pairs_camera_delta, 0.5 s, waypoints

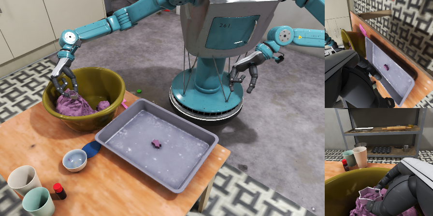R -360 -62 952, 48 87 12, -73 47 -49, 12, tips 15 28 124, 15 65 125, 7 44 63. L 282 -69 877, -21 97 -14, 85 12 -51, 28, tips 15 -17 124, 15 -76 125, 6 -44 74. Camera 769, 0 -72 -70

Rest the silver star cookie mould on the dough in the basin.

R: position x=-1 y=+15 z=+13 grip=-12 thumb thumb_x=+1 thumb_y=+11 thumb_z=-3 index index_x=+1 index_y=-9 index_z=-2 middle middle_x=+0 middle_y=+0 middle_z=+0 | L: position x=+0 y=+0 z=+0 grip=+1 thumb thumb_x=+0 thumb_y=+0 thumb_z=+0 index index_x=+0 index_y=+0 index_z=+0 middle middle_x=+0 middle_y=+0 middle_z=+0
